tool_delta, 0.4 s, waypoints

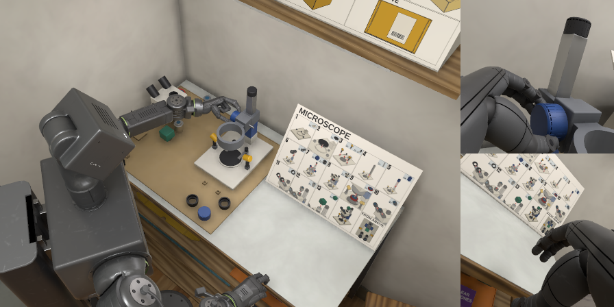R 63 1201 478, 32 91 27, 70 -42 58, 55, tips 13 6 104, 20 73 105, 5 73 106, -8 34 55, -18 32 50. L 9 1125 1064, 80 43 -42, -58 36 -73, 33, tips 13 -15 104, 20 -60 105, 5 -61 105, -8 -36 47, -18 -35 43. Base. Camera 1278, 0 78 62, 100 0 0

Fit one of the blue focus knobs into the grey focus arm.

R500500501499500500501t500500500i499499500m500500500l500501499 L500500501499499500505t500503500i500498500m500497500r500500500l500500500 B500500500
